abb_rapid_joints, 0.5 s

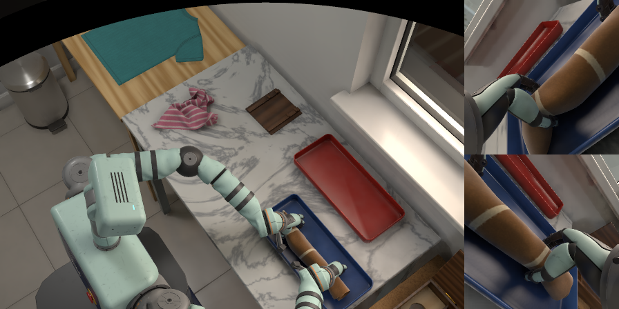R joints 77 78 -91 101 61 -44 77, 556 -333 20, 0 0 -100, 100 2 0, 52, tips 12 6 105, 17 72 106, 3 70 106. L joints 99 2 -96 59 79 -76 114, 552 -143 20, 0 0 -100, -100 -2 0, 54, tips 12 -6 105, 18 -73 106, 4 -73 106. Torso joints 224. Base. Camera 57 -646 1694, 26 44 -86, 82 -56 -4
T_ROB_R: MoveAbsJ [76.7,77.7,-91.3,101.2,61.4,-43.7,76.7], vmax, fine, tool0;
T_ROB_R: g_MoveTo 52.2;
T_ROB_R: Set_thumb [12.2,6.1,104.9];
T_ROB_R: Set_index [17.4,71.8,106.1];
T_ROB_R: Set_middle [3.4,70.0,106.3];
T_ROB_L: MoveAbsJ [98.6,2.0,-96.3,58.7,79.1,-76.3,114.4], vmax, fine, tool0;
T_ROB_L: g_MoveTo 54.4;
T_ROB_L: Set_thumb [12.3,-6.0,105.0];
T_ROB_L: Set_index [18.3,-73.1,106.2];
T_ROB_L: Set_middle [3.7,-73.0,106.1];
Set_torso [223.9];
Set_base [0.0,0.0,0.0];

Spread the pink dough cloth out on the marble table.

T_ROB_R: MoveAbsJ [78.1,78.8,-91.2,102.4,63.3,-44.7,76.0], vmax, fine, tool0;
T_ROB_R: g_MoveTo 64.0;
T_ROB_R: Set_thumb [12.7,1.0,104.2];
T_ROB_R: Set_index [17.4,77.1,105.4];
T_ROB_R: Set_middle [3.5,77.6,105.2];
T_ROB_L: MoveAbsJ [99.6,3.1,-95.6,60.3,80.0,-77.5,114.8], vmax, fine, tool0;
T_ROB_L: g_MoveTo 63.6;
T_ROB_L: Set_thumb [12.4,-1.3,104.7];
T_ROB_L: Set_index [18.2,-77.2,105.9];
T_ROB_L: Set_middle [3.7,-77.6,105.5];
Set_base [0.0,-0.1,0.0];
